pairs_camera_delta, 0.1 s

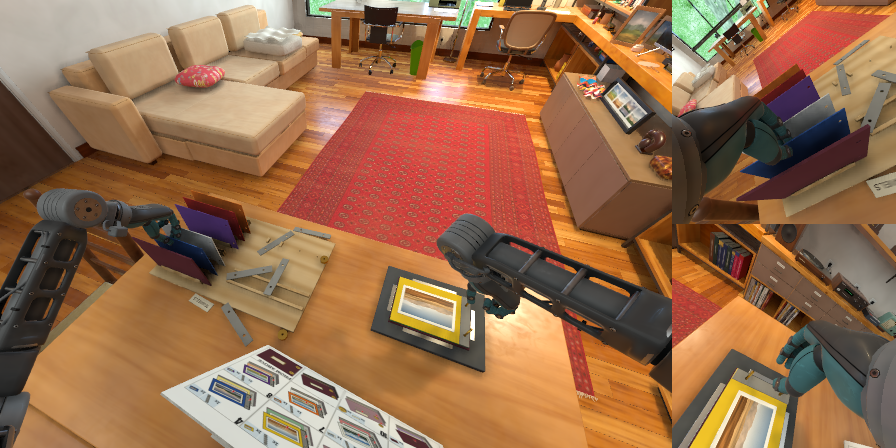R 330 179 575, 0 66 75, 91 31 -27, 23, tips 15 28 124, 23 65 126, 6 66 125, -10 40 66. L -441 40 680, 0 70 72, -36 67 -65, 0, tips 15 -40 124, 24 -53 125, 6 -53 125, -10 -40 64. Base. Camera 667, 0 -66 -75

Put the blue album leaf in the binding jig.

R: position x=-6 y=+3 z=-8 rotation rx=+0.0 ry=-0.1 rz=+2.1 thumb thumb_x=+0 thumb_y=+1 thumb_z=+0 index index_x=+0 index_y=+0 index_z=+0 middle middle_x=+0 middle_y=-1 middle_z=+0 ring ring_x=+0 ring_y=+0 ring_z=+0 | L: position x=+0 y=-5 z=-5 grip=+1 thumb thumb_x=+2 thumb_y=-15 thumb_z=-6 index index_x=-2 index_y=+8 index_z=-3 middle middle_x=-1 middle_y=+8 middle_z=-4 ring ring_x=+0 ring_y=+0 ring_z=-3
